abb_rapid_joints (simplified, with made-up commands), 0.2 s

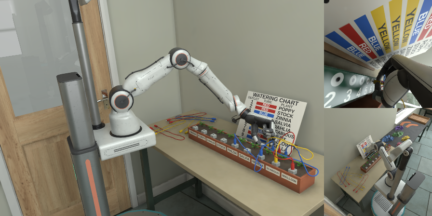R joints 13 56 84 101 -50 -97, 709 -342 853, -29 -66 -69, 92 -40 0, 0, tips 23 51 155, 26 78 157, 9 64 89, -14 61 79, -31 60 72. Torso joints 589. Base. Camera -261 -1296 1558, 36 87 -33, 90 -41 -10
MoveAbsJ [12.6,56.4,84.0,101.5,-50.0,-96.7], v10, fine, tool0;
g_MoveTo 0.0;
Set_thumb [22.9,50.8,155.0];
Set_index [26.0,78.3,156.9];
Set_middle [9.4,63.7,88.9];
Set_ring [-14.5,61.0,78.9];
Set_little [-31.3,59.5,71.9];
Set_torso [588.8];
Set_base [0.0,0.0,0.0];

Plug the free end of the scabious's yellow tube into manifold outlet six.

MoveAbsJ [12.3,56.6,83.8,101.7,-50.2,-96.7], v20, fine, tool0;
Set_thumb [26.9,67.8,147.0];
Set_index [30.0,61.3,146.0];
Set_middle [9.3,63.7,89.0];
Set_ring [-14.5,61.0,79.9];
Set_little [-30.9,60.3,71.5];
Set_base [0.1,0.1,0.0];
